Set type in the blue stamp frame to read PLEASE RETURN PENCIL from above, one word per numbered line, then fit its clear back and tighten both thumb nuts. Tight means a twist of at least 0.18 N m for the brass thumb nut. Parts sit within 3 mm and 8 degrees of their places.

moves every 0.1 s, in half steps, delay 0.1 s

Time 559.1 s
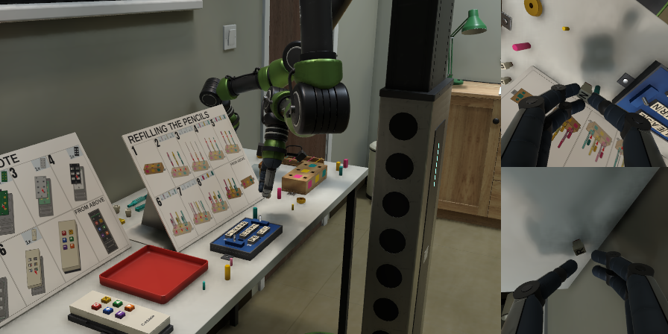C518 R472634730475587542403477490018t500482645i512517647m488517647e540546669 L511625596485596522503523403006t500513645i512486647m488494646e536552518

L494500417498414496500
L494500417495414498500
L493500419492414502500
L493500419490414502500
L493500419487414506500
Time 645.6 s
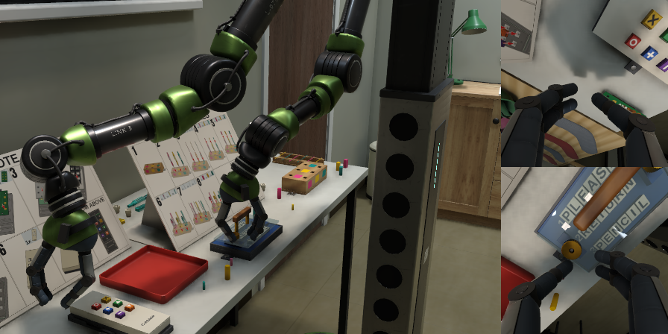C518 R496632542506600503594493534030t500474646i512522646m488522647e557549615 L419622458479594473598521494018t500518646i512483647m488484646e484540520

R495498546
R506498552t500504499
R515500552
R526502547t500507499
R533502533t500508499
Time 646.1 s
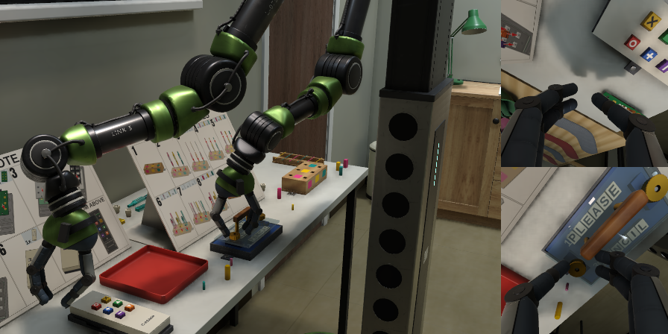C518 R494631550506600502594494534033t500471646i512522646m488522647e560552621 L419622458479594473598521494018t500518646i512483647m488484646e484541520

R534500511t500508499
R528498489t500503499
R519500469t500499500
R510500456
R500500447t500497501
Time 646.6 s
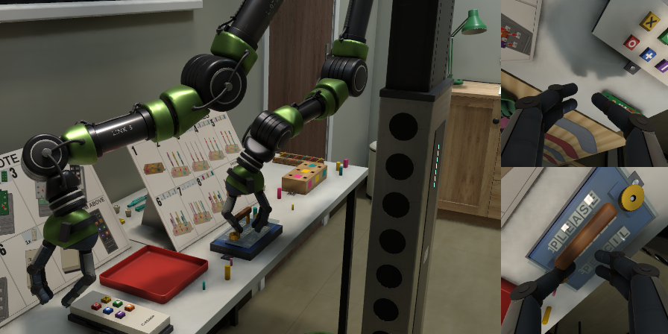C518 R500632552506600502594493534025t500480645i512522646m488522647e563554624 L420622458478594473598521494018t500518646i512483647m488484646e484540520

R489498443t500493502
R478498453t500489503
R469498470t500487503
R459500501t500487503
R459500526t500495501
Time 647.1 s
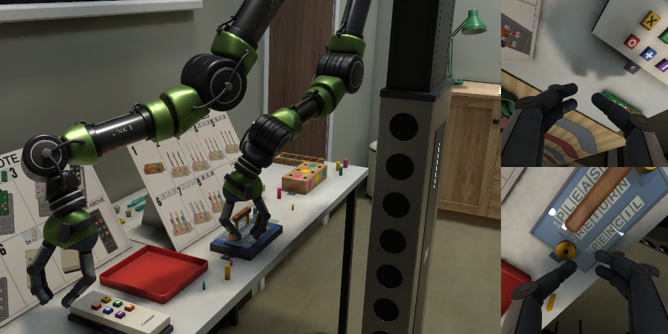C518 R498632543506600503594493534026t500478645i512522646m488522647e558550615 L420622458478594473598521494018t500518646i512483647m488484646e483540520

R470502530497500508500t500501500
R484504518495500513500t500504499
R496504506495498513500
R500502500
hold
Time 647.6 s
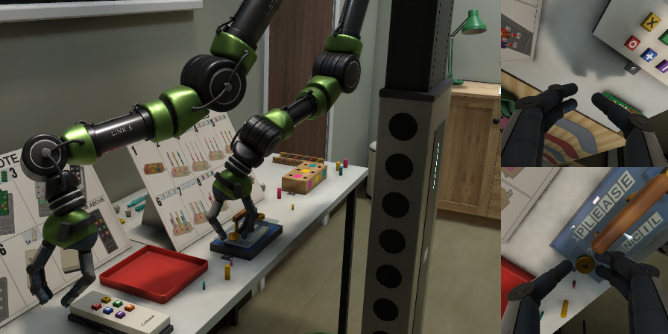C518 R492632546501600501594498535029t500476645i512522646m488522647e558550617 L419622458479594473598521494018t500518646i512483647m488484646e484541520

hold
hold
hold
R503498501500506500500t500504500i500496500m500495500
R503498501500512500500
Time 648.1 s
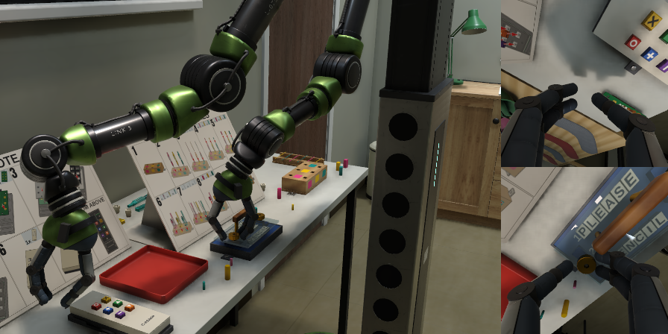C518 R491633546500600500594500535028t500476645i512522646m488522647e558551618 L419622458479594473598521494018t500518646i512483647m488484646e484541520

R503498501501524502500t500504500i500496500m500495500
R503498501501536502500t500504500i500496500m500499500
R501498502499544503500t500504500i500496500
R500498500498548501500t500499500i500496500m500501500
R501498502500548500500t500504499i500497499m500495499
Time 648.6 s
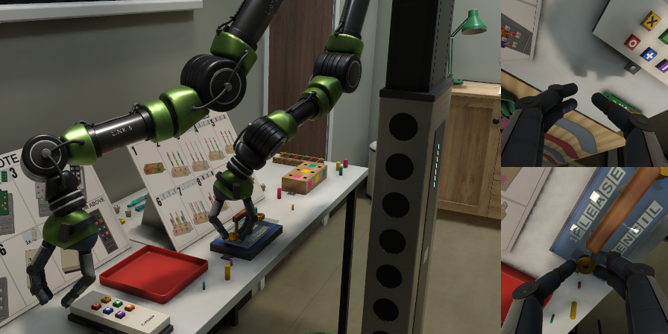C518 R492633546500600500598500518019t500481645i512517647m488518647e558550616 L419622458479594473598521494018t500518646i512483647m488484646e484540520

R503498501500548500500t500515494i500489496m500485495
R502498499500548500500t500525488i500481492m500478491
R502498499500548500500t500526486i500480491m500477490
R502496499500548500500t500526487i500480491m500476490
R502496499500548500500t500525487
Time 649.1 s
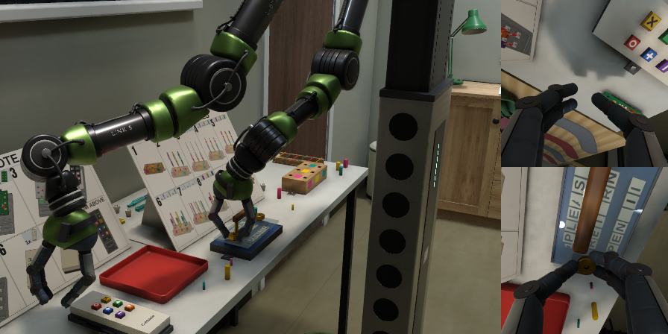C518 R492633547500600500599500483015t500484644i512514646m488517646e555547611 L419622458479594473598521494018t500518646i512483647m488484646e484540520

R502496499501548502500
R502496499501548502500
R502496499501548502500
R502496499500548500500
R502496499500548500500
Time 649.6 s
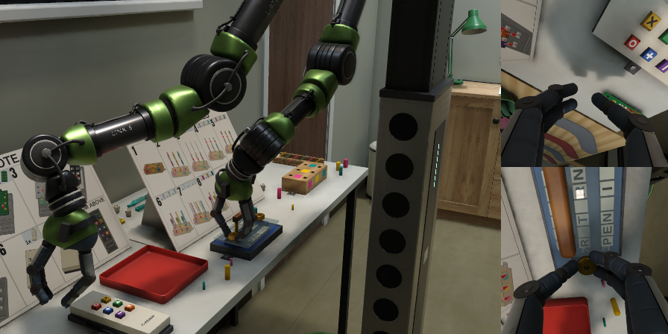C518 R492633547500600500587500451014t500484644i512514646m488517646e552542604 L420622458479594473598521494018t500518646i512483647m488484646e484540520

R502496499500546500500
R502496499500534500500
hold
hold
hold
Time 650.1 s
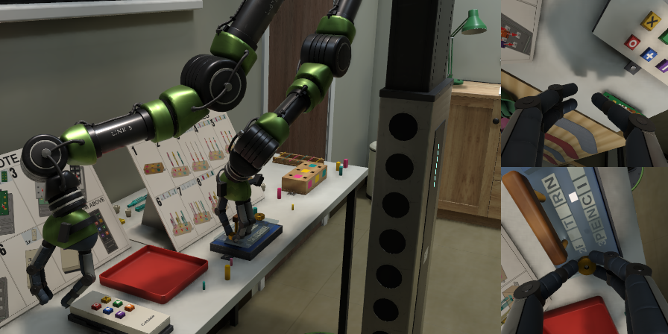C518 R492633547500600500571500429014t500484644i512514646m488517646e547537598 L419622458479594473598521494018t500518646i512483647m488484646e484540520

hold
R503498501
hold
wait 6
R502496499500484500500t500517492i500486494m500483493
R501496497499468498500t500505498i500496498m500495498
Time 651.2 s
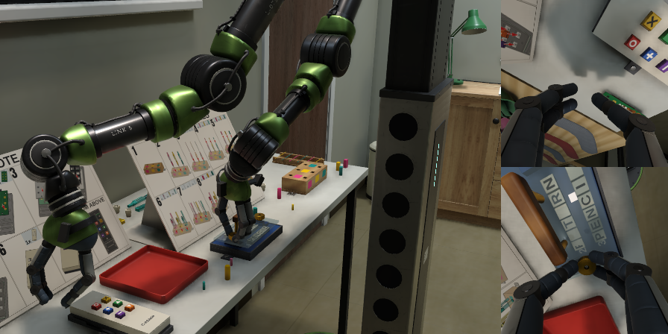C518 R492633547500600500570500429014t500484644i512514646m488517646e547537598 L419622458479594473598521494018t500518646i512483647m488484646e484541520

R501494497499456498500t500499500i500501500m500501500
R499494498499452498500t500498500i500502500m500503500
R501494497499450498500t500498500i500503500m500503500
R502496499499450498500m500503500
R503496501499450498500t500499500
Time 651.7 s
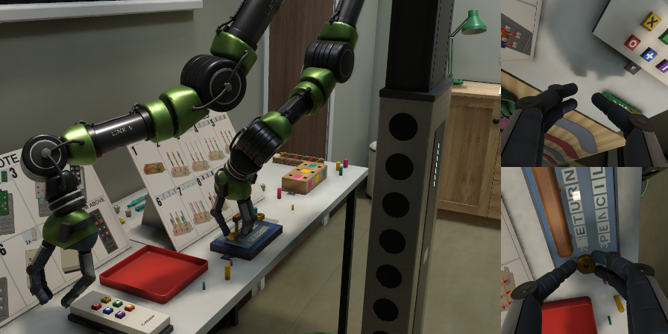C518 R492632546502600500587498450021t500481645i512518646m488520647e551542603 L419622458479594473598521494018t500518646i512483647m488484646e484541520

R503498503499450498500
R503498501499450498500
R503498501498450496500
R503498501498450496500
R503496501498450496500
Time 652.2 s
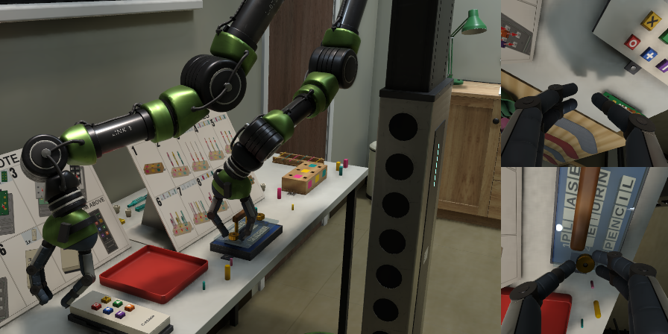C518 R492632546504600501599496484023t500480645i512518646m488522647e554546610 L419622458479594473598521494018t500518646i512483647m488484646e484541520

R503498501499450498500
R502496499499450498500
R502498499499450498500
R503498503499452498500i500502500
R511496510499466498500
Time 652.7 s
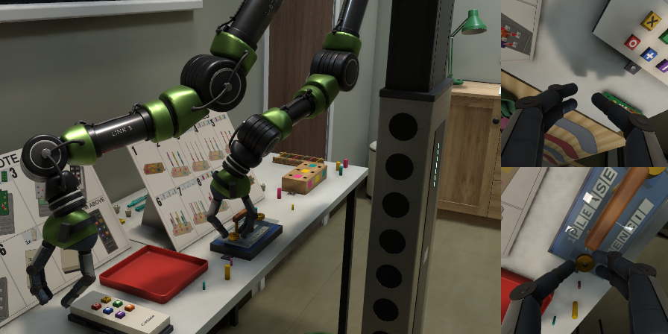C518 R492632546506600502598494520023t500480645i512518646m488522647e556549614 L419622458479594473598521494018t500518646i512483647m488484646e484541520

R519498522
R525498535
R527500545t500502499
R532502545t500505499
R536504534t500507498
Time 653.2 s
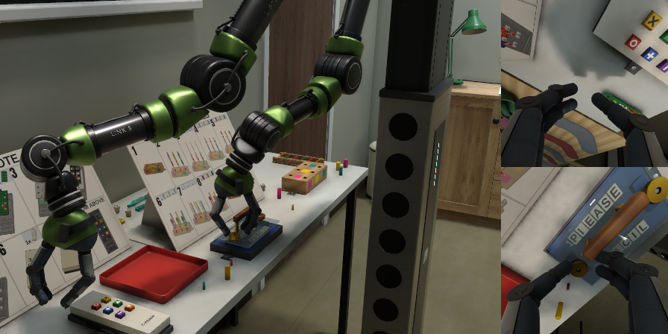C518 R494631550506600502594494535029t500475646i512520646m488522647e560552621 L419622458479594473598521494018t500518646i512483647m488484646e484541520

R534502511t500506498
R527500487t500502500
R519500469t500498501i500501500
R510500456
R501498449t500496501
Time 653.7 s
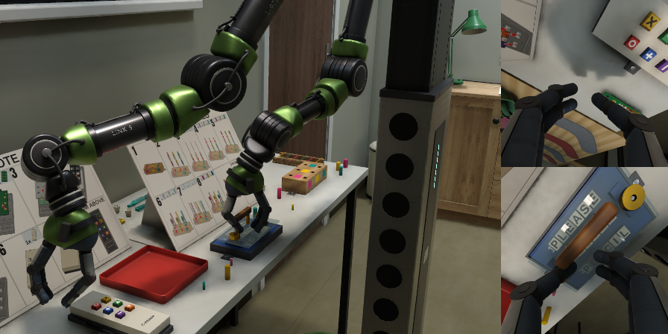C518 R500632552506600503594493535023t500481644i512520646m488522647e563554624 L420622458478594473598521494018t500518646i512483647m488484646e484540520

R489498443
R480500452t500490503
R471498465t500487504
R469498490t500487504
R474498514t500495501
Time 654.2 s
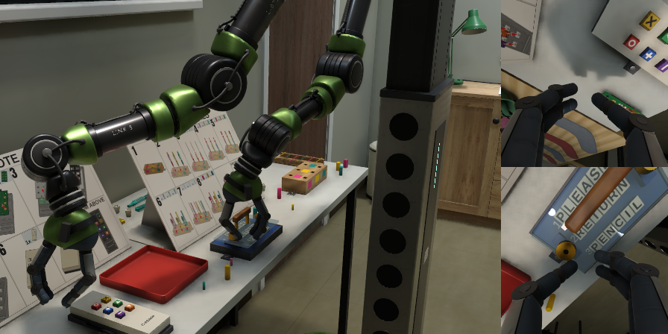C518 R498632543506600503594493535025t500479645i512521646m488522647e558549615 L420622458478594473598521494018t500518646i512483647m488484646e483540520

R486498535t500501500
R493498547t500503499i500501500
R507498554
R516500554t500504499
R525502546t500506499
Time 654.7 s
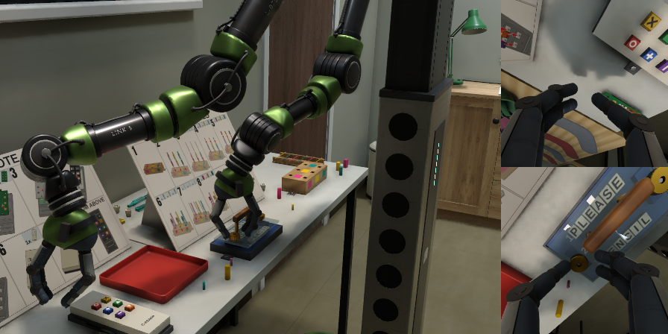C518 R494631548506600502594493535032t500472646i512522646m488522647e558551619 L419622458479594473598521494018t500518646i512483647m488484646e484541520

R532502531t500508499
R533500509t500507499
R528498489t500502499
R521500468t500499500
R510498456
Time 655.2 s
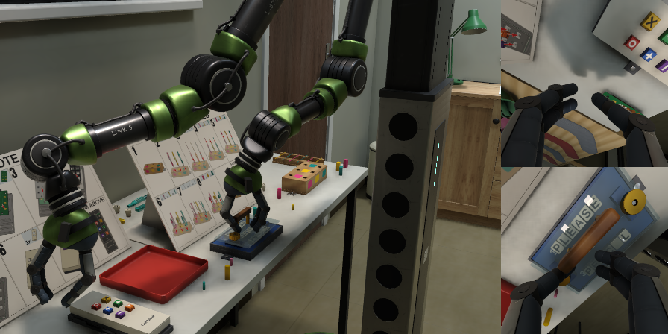C518 R499632554506600503594493534025t500479645i512522646m488522647e563554625 L420622458478594473598521494018t500518646i512483647m488484646e484541520

R500498447t500497501
R489498443t500493502
R478500453t500489503
R470500468t500486504
R460498499t500485504
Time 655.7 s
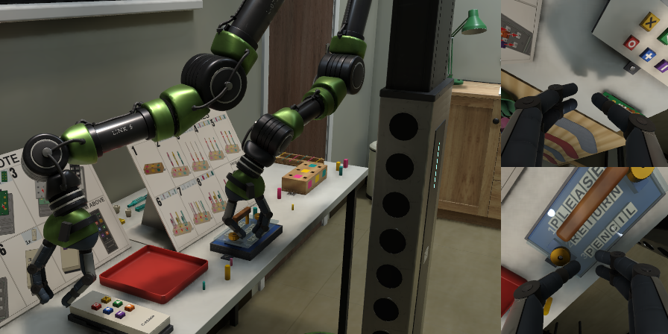C518 R500632544507600503594493534020t500485643i512522646m488522647e560551617 L420622458478594473598521494018t500518646i512483647m488484646e483540520

R458500524498500501500t500494501
R468502530495500509500t500502499
R483504521493500514500
R497504508495500513500t500504499
hold
